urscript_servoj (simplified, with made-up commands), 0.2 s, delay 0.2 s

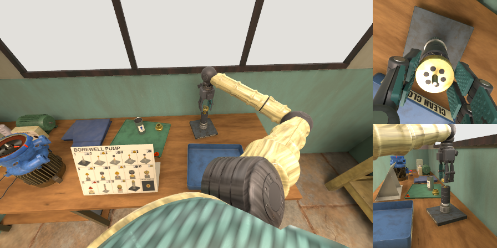R joints 137 114 51 106 74 99 36, 431 -786 221, 0 1 -100, -63 -78 -1, 48. Torso joints 728. Base. Head -55 45. Camera 96 -94 849, 40 -56 -72, -82 -57 -1
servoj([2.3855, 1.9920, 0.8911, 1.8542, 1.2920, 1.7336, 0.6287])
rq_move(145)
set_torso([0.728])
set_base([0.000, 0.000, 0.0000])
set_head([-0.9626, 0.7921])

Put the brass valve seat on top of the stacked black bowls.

servoj([2.3759, 1.9967, 0.8797, 1.8643, 1.2783, 1.7190, 0.6375])
rq_move(155)
set_base([0.000, 0.000, -0.0002])
set_head([-0.9609, 0.7918])
